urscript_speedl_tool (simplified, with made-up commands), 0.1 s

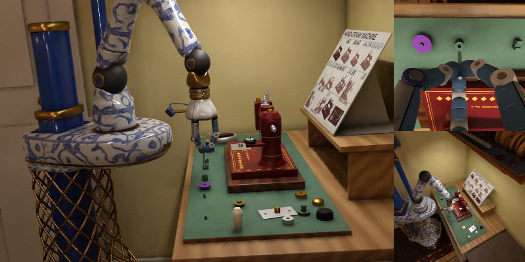R -6 368 1336, 0 100 -1, 52 0 85, 1, tips 0 -8 146, 8 4 146, -7 4 146. Base. Camera 482, -2 23 97, 100 7 0

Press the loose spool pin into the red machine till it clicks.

speedl(in_tool([-0.068, 0.066, -0.190, 0.00, 0.00, 0.00]), a=5)
rq_move(255)
set_thumb([0.000, 0.000, 0.000])
set_index([0.000, 0.000, 0.000])
set_middle([0.000, 0.000, 0.000])
set_base([0.000, 0.000, 0.00])
